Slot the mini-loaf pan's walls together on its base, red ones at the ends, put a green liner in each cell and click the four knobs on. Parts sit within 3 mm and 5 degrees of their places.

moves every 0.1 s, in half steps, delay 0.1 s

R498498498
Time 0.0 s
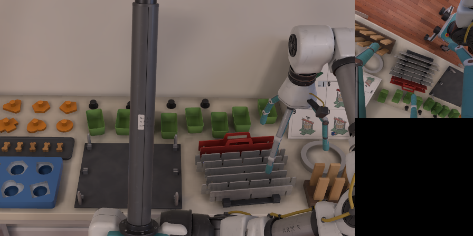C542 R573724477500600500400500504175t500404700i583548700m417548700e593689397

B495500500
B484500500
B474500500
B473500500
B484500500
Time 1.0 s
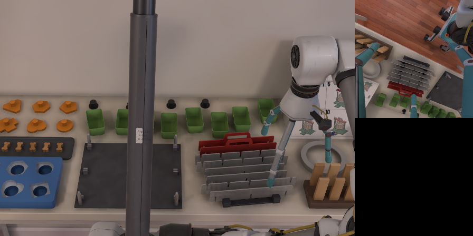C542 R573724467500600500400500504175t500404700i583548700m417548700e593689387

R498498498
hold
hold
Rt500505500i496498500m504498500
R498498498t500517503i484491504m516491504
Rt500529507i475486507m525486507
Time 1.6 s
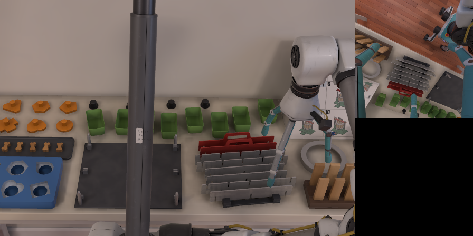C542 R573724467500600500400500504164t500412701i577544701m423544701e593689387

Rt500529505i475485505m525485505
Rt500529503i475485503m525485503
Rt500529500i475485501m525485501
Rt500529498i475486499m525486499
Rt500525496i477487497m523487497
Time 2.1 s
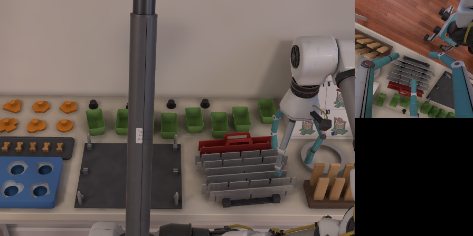C542 R573725467500600500400500504064t500463706i534520706m466520706e593689387

Rt500519495i484491496m516491496
Rt500513496i488493496m512493496
Ri492495496m508495496
Rt500503499i495497497m505497497
hold
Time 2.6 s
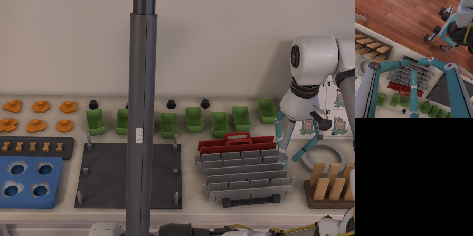C542 R573725467500600500400500504017t500484700i513507699m487507699e593689387

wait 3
R495496497
R495496495
hold
R497496496
hold
hold
R498498498
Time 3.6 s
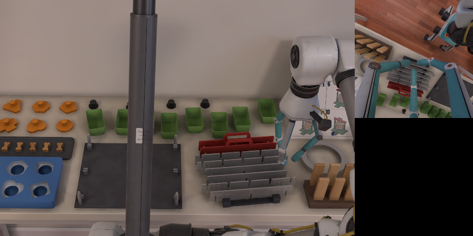C542 R572724467500600500400500504017t500484700i513507699m487507699e592689387

R496502503500494500500
R494508509500482500500e509500513
R490516520500466498500e510498520
R488524529500452498500e512498528
R483534538500436498500e515498536
R481542545500424498500e519498543
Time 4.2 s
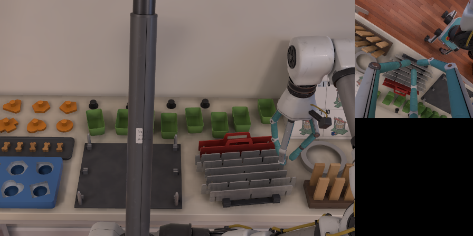C542 R571727470501600499401501485017t500484700i513507699m487507699e594688391

R477550550500412498500e520500547
R474556550500404498500e523500551
R472560551498398500500e523502554
R469562549498396500500e523504554
R468562545500396502500e523506554
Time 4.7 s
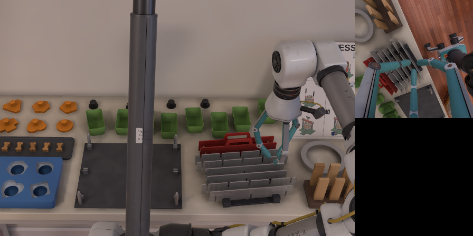C542 R567738481502600499430501429017t500484700i513507699m487507699e597687401

R468560541500398502500e523508551
R469556537501404504500e522508547
R470552531501414504500e519510543
R475544526501428504500e518510537
R477534519500442502500e516510529
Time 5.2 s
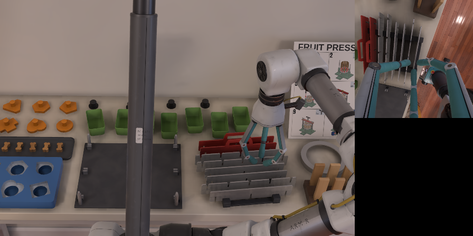C542 R561750489501600499489499401017t500484700i513507699m487507699e600688410

R484524511502458502500e513508522
R489514506502474502500
hold
R496500499500494500500
hold
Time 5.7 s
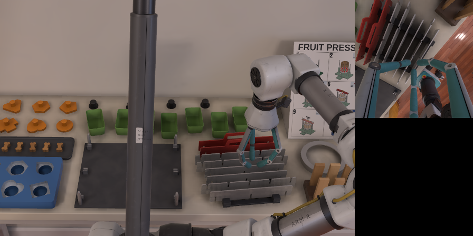C542 R559755491500600500513500401017t500484700i513507699m487507699e601688412

hold
hold
R497516496e523520512
R498534498e537534521
R498556498e544540524
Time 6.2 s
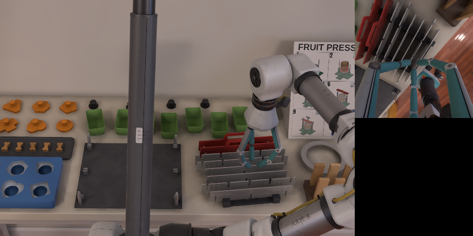C542 R558756491500600500513500401017t500484700i513507699m487507699e603690413

R500568498
R497574496
R497572496502500500500
R498562498
R498546498
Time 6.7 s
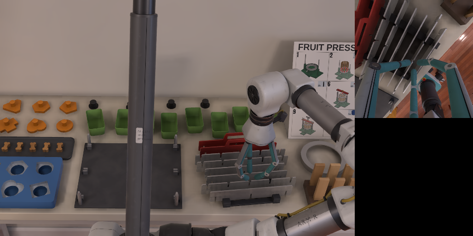C542 R558770491500600500513500401017t500484700i513507699m487507699e608695416

R497528496
hold
hold
R498498498
hold
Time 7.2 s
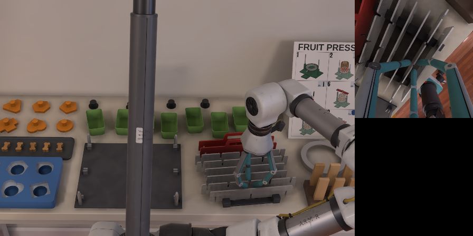C542 R558775491500600500513500401017t500484700i513507699m487507699e609697417

hold
Rt500506500i496498500m504498500
hold
Rt500506500i496498500m504498500
Rt500506500i496498500m504498500
Rt500506500i496498500m504498500
Rt500500499i496497500m500499500
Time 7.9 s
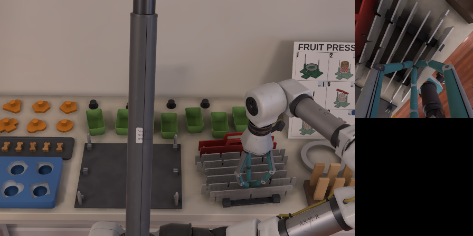C542 R558775491500600500513500401004t500492701i508505700m492505700e609696417

Ri495496500
Rt500504499i499498499m502498499
Rt500514496i489493494m513492495
Rt500523491i479487488m524486488
Rt500527488i471481483m529481484
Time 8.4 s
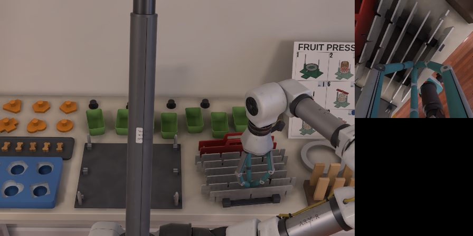C542 R558775491500600500513500401000t500494700i504504699m495504699e609697417

hold
hold
Ri473481484
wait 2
R498482498
R498464498
R491438498
R479418496500502500500i474480485m526481485
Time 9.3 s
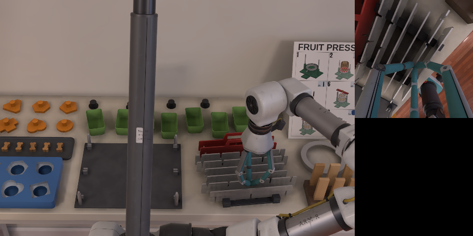C542 R558772491500600501513500401000t500495699i503504699m496504699e608695416

R451414492500504500500
R420422488e466464523
R390446484500504500500e473472548
R370470484498506500500e473474569
R361488481e472478581
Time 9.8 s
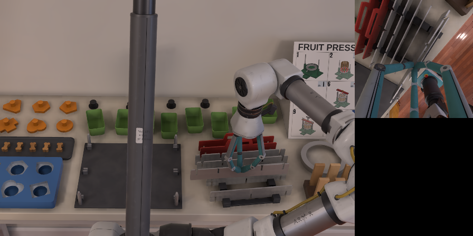C542 R546758490501600501511501401000t500494699i503504699m496504699e601688421

R355494479500506502500e468480592
R355498479500506502500e463482599
R355498479500506502500e457484607
R355498479498506502500t500526488i475480485m526480484e446486613
R357498480e440490614
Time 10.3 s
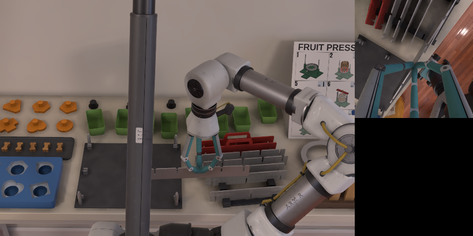C542 R517757486501600500507500400000t500494699i503504699m496504699e590682440

R380498482498504502500e449504612
R405498483e470538635
R436498487500502502500e492576659
R462498493e504590648
R482496500501502504500i476479485e508572600
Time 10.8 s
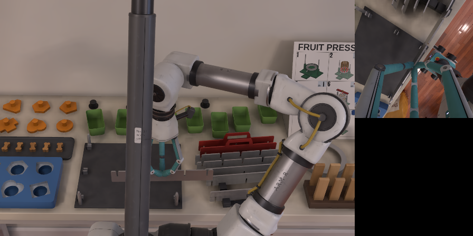C542 R496758483501600500505500400000t500494699i503504699m496504699e583689467

hold
hold
hold
hold
Rm525479485
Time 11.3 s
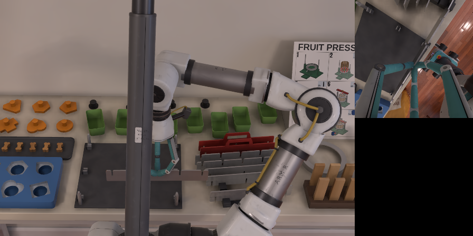C542 R495757483499600500504500400000t500494699i504504699m496504698e583693473

hold
R499498496 B500501501
R502498498
R504498497500502500500 B500501502
R507498496 B500502503
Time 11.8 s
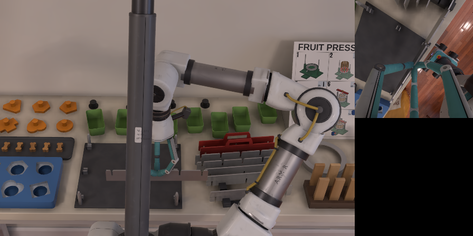C542 R495757483499600500504500400000t500494699i503504699m496504699e583693473

R511498496 B500502504
R511496496500502498500 B500503505
R515496495 B500503506
R516498497500504500500 B500504506
R520498496500504500500 B500504506
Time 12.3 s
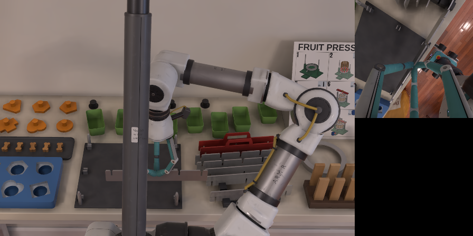C542 R495757483500600500505500400000t500494699i503504699m496504699e582694473

R522498496500504500500 B501504507
R524498495500504500500 B501504508
R525498495500504500500t501527488i477479486m524479486e527520494 B500505509
R527496494500504500500 B500506509
R529496494502506498500 B500506510
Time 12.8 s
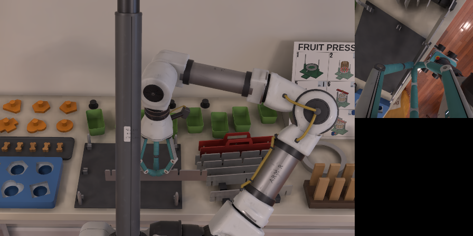C542 R494757483499600500505500400000t500494699i504504699m496504699e582696475

R531498494 B500506510
R533498493500506498500 B500506511
R535496493500506500500 B501506511
R536498495500506500500 B501507512
R538498494500506500500e542528483 B500507512
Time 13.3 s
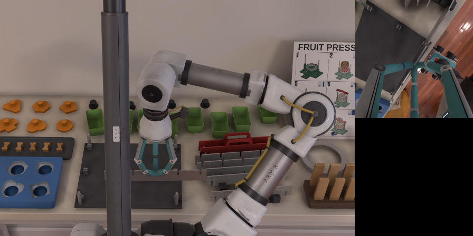C542 R494757483500600500505500400000t500494699i504504699m496504699e581699475

R537498492500506500500e542530485 B500507513
R539496492500508500500e542530483 B500507513
R542498494500508498500e543530483 B501508513
R543498491500508498500t501527487i477478486m523479486 B501508513
R541498492500506498500 B500508514
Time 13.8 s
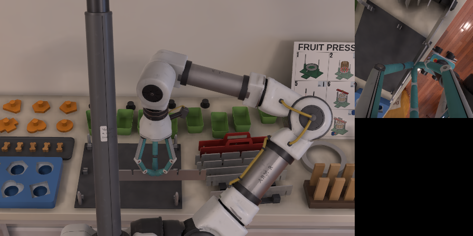C542 R494757483499600500505500400000t500494699i504504699m496504699e580703477

R543498491500506500500 B500508514
R545496491500508500500 B500508514
R545496493500508500500 B501508514
R545498493500508498500 B500508514
R544498493502508500500 B500508514
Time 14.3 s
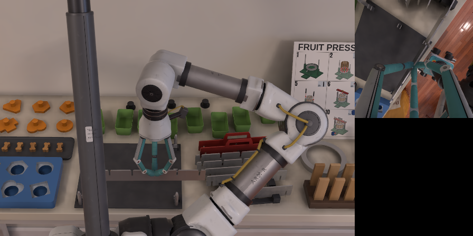C542 R493757483499600500505500400000t500494699i503503699m496503699e579709477

R543498491502508500500e543542481 B500508514
R545496493500508500500 B501508514
R545498493500506498500 B501508514
R544496493500506498500 B500508514
R543496491500506498500t501527487i478478486m522480486 B500508513
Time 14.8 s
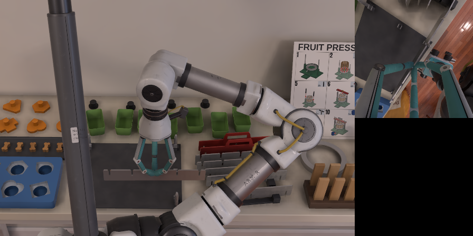C542 R493758483499600500505500400000t500494699i503503699m496503699e577715479

R541496492500508500500 B500508513
R542498494500508500500 B501508513
R542498494500508500500 B501508513
R539498492 B500507512
R539498492500506498500 B500507512
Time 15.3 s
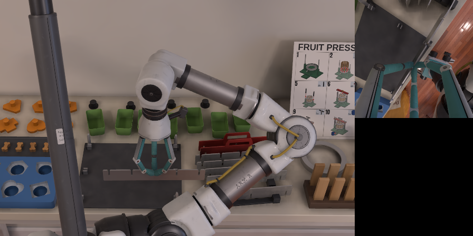C542 R493757483499600500505500400000t500494699i504503699m496503698e574721479

R537496492502506498500 B500506512
R536498495500506498500 B501506511
R535496493500506500500t501528487m521480487 B500506511
R533498493500506500500e529528470 B500506510
R531496492e530520459 B500506510
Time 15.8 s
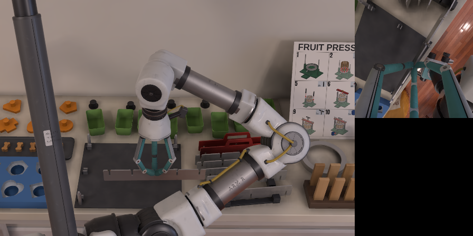C542 R493757483500600500505500400000t500494699i503503699m496503699e572726479

R529496492502504500500e529510451 B501506509
R527496494500504500500e529510451 B501505508
R525498495500504500500e525510454 B500504508
R524498495500504500500e522510459 B500504507
R522498496502504500500e521510463 B500504506
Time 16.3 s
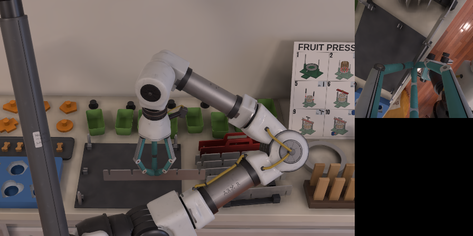C542 R493757483500600500505500400000t500494699i503503699m496503699e571727473

R517496494502504500500t501528487i479478487m520479487e518508466 B500503506
R515496495t501528487e516508470 B500503505
R513498495t501528487e513510475 B500503504
R512498498500502500500t501528487e512510479 B500502504
R509496496t501528487e509510484 B500501503
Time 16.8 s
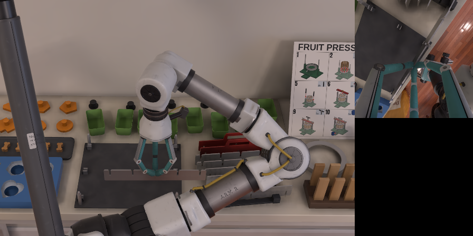C542 R494758483500600500505500400000t500494699i503503699m495503699e571727468

R507496496500502500500t501528487e508510488 B500501502
Rt501528487e505510495
R501498496t501528487
Rt501528487
Rt501528487
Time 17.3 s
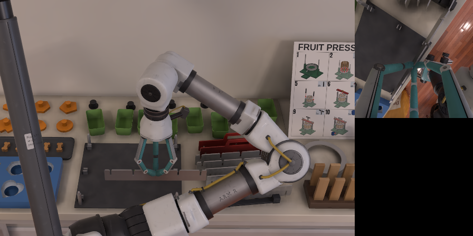C542 R494757483499600500505500400000t500494699i503503699m495503699e571727466

Rt501528487
Rt501528487
Rt501528487m519480488
Rt501528487
Rt501528487
Rt501528487
Rt501528487
Rt501528487i480478487
Rt501528487
Rt501528487
Rt501528487
R495494497t501528487
R485488495t502528487
R470482492t502528487
R447482490500502500500t502528487m518480488
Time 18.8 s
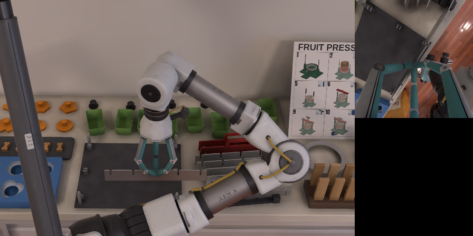C542 R493757483500600500505500400000t500494699i503503699m495503699e570724466

R426490487500504500500t502528487
R411504485t502528487i480477487
R415520485500504500500t502528487
R436532488t502528487
R462534492t502528487
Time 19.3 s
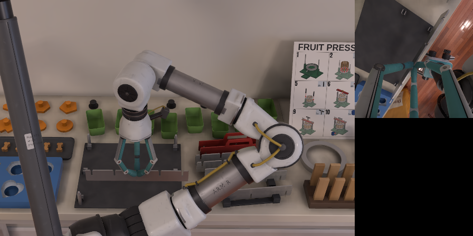C542 R479757481500600500503500400000t500494699i503503699m495503699e562708464

R483524495t502528487
Rt502528486
R497502496t502528486
Rt502529486
Rt502529487
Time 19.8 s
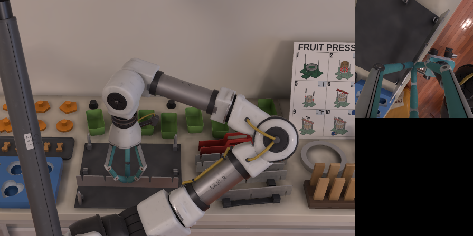C542 R476762480500600500502500400000t500494699i503503699m495503698e561707464

Rt502529487
R500504498498500498500t502529487
R500512498496498499500t502529487
R500524498t502529487
R500532498498498498500t502529487m517480489
R500538498t502529487
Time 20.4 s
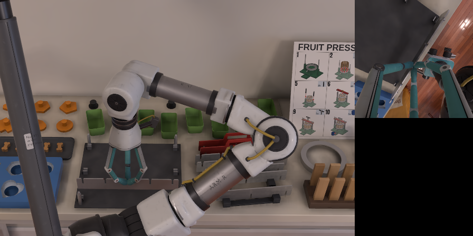C542 R476765480500600498503498400000t500494699i503503699m495503699e562708466

R500542498t502529487
R499540496t502529487
R498536498t502529487
R497530496t502529487e508526519
R497528496t502529487e508524517
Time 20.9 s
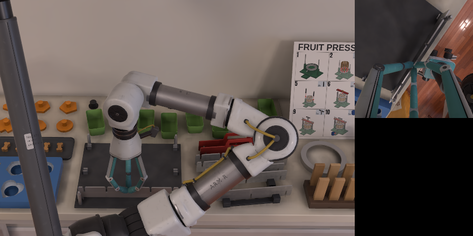C542 R476773480501600498503498400000t500494699i503503699m495503699e562711468

R500520498t502529487
R500510498t502529487
Rt502529487
Rt502529487
Rt502529487
Rt502529487
Rt501518493i487487493m511488494
Rt500503499i498498499m502498499
R500496498t500499500i501500500m499500500
Rt500499500i501500500m499500500
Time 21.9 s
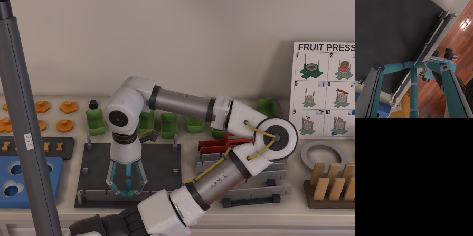C542 R476776480501600498503498400001t500492699i504504699m495504699e563712469

R500488498t500499500i502500500m498500500
R497472496t500498500i502501500m498501500
R502450498t500493500i508504500m494503500
R511426502t500493500m494503500
R533418510500498500500t500496500
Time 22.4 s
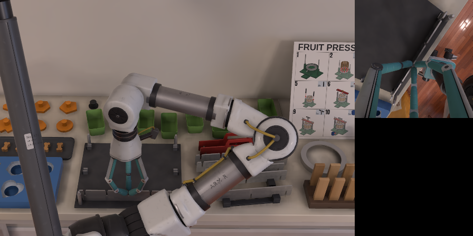C542 R476771480501600498503498400013t500486699i510507699m489506699e563711467

R564434524500496500500i502500500
R584456532t500501500
R584480532500496500500
R573490526
R564496522502498498500e527568503
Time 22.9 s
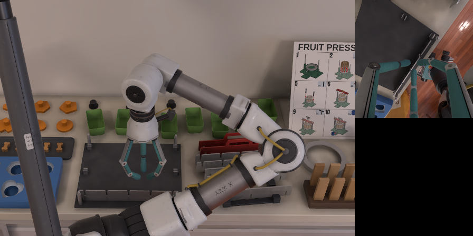C542 R489761486500600498505498400018t500484699i513508699m487508699e569724467

R559496521502498498500e524544479
R560496523e526522448
R564496524502496498500e528510427
R570498524e524506419
R577498527e520504420
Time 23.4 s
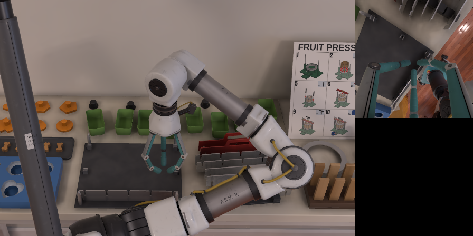C542 R502760491500600498507498400018t500484699i513508699m487508699e574728457

R595498534502496500500e517506415
R613498542e513500405
R628498547502496500500e504484397
R634500548502496500500e491464396
R634498548504496499500e481446406
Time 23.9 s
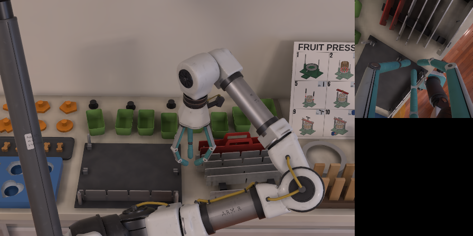C542 R523761499500600498510498400018t500484699i513508699m487508699e576726438

R634498548504496497500e471434420
R632500548504494497500e464428442
R624506546e462432463
R597516535504496497500e476458482
R568522523e491484496
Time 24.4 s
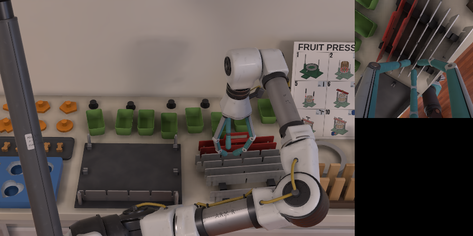C542 R549762510499600499513499401018t500484699i513508699m487508699e570713426

R537518511
hold
hold
hold
hold
